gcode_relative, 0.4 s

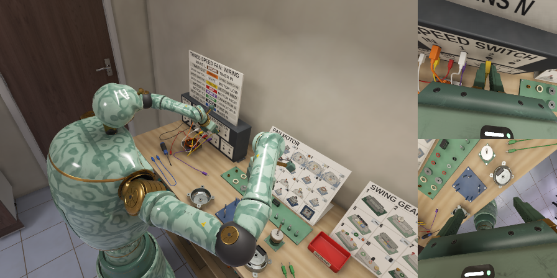R 400 -401 311, 0 1 -100, -47 -88 -1, 110. L 661 125 160, 64 -1 -77, 0 -100 1, 11. Base. Camera -72 -697 932, 51 61 -60, 79 -62 4

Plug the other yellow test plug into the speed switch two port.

T2 G91 G1 X3.0 Y0.2 Z-0.6 A0.0 B0.0 C0.0 S0.3
